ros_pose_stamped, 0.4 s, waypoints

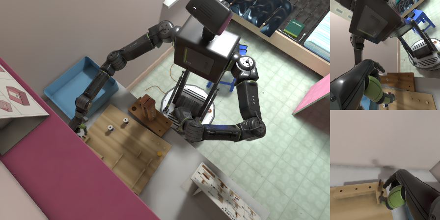R 712 -394 92, 25 35 -90, 83 -56 0, 12, tips 15 27 124, 15 65 125, 6 43 74, -10 40 66, -22 39 60. L 423 66 309, 16 -31 -94, 90 44 1, 46, tips 15 -5 124, 15 -88 125, 7 -43 74, -10 -40 66, -21 -39 59. Base. Camera 730 161 1261, -31 -17 -93, -50 86 1
right_pose: {position: {x: 0.7120, y: -0.3940, z: 0.0917}, orientation: {x: -0.863, y: -0.456, z: -0.195, w: 0.101}}
right_gripper: {position: 0.0118}
right_thumb: {thumb_x: 0.0149, thumb_y: 0.0274, thumb_z: 0.1243}
right_index: {index_x: 0.0152, index_y: 0.0653, index_z: 0.1254}
right_middle: {middle_x: 0.0058, middle_y: 0.0432, middle_z: 0.0739}
right_ring: {ring_x: -0.0098, ring_y: 0.0401, ring_z: 0.0663}
right_little: {little_x: -0.0215, little_y: 0.0391, little_z: 0.0598}
left_pose: {position: {x: 0.4227, y: 0.0660, z: 0.3093}, orientation: {x: 0.523, y: 0.834, z: -0.088, w: 0.152}}
left_gripper: {position: 0.0459}
left_thumb: {thumb_x: 0.0152, thumb_y: -0.0050, thumb_z: 0.1244}
left_index: {index_x: 0.0149, index_y: -0.0885, index_z: 0.1254}
left_middle: {middle_x: 0.0065, middle_y: -0.0434, middle_z: 0.0737}
left_ring: {ring_x: -0.0102, ring_y: -0.0400, ring_z: 0.0660}
left_little: {little_x: -0.0212, little_y: -0.0392, little_z: 0.0594}
base: {forward: 0.0000, left: 0.0000, turn_left: 0.000}

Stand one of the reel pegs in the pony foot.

right_pose: {position: {x: 0.7123, y: -0.3936, z: 0.0751}, orientation: {x: -0.864, y: -0.455, z: -0.192, w: 0.103}}
right_thumb: {thumb_x: 0.0147, thumb_y: 0.0276, thumb_z: 0.1245}
right_index: {index_x: 0.0150, index_y: 0.0659, index_z: 0.1255}
right_middle: {middle_x: 0.0065, middle_y: 0.0432, middle_z: 0.0739}
right_ring: {ring_x: -0.0097, ring_y: 0.0404, ring_z: 0.0659}
right_little: {little_x: -0.0213, little_y: 0.0391, little_z: 0.0599}
left_pose: {position: {x: 0.4226, y: 0.0663, z: 0.3094}, orientation: {x: 0.522, y: 0.835, z: -0.092, w: 0.149}}
left_gripper: {position: 0.0470}
left_thumb: {thumb_x: 0.0154, thumb_y: -0.0043, thumb_z: 0.1244}
left_index: {index_x: 0.0149, index_y: -0.0887, index_z: 0.1254}
left_middle: {middle_x: 0.0066, middle_y: -0.0434, middle_z: 0.0738}
left_ring: {ring_x: -0.0103, ring_y: -0.0399, ring_z: 0.0660}
left_little: {little_x: -0.0208, little_y: -0.0392, little_z: 0.0593}
base: {forward: 0.0000, left: 0.0000, turn_left: 0.001}
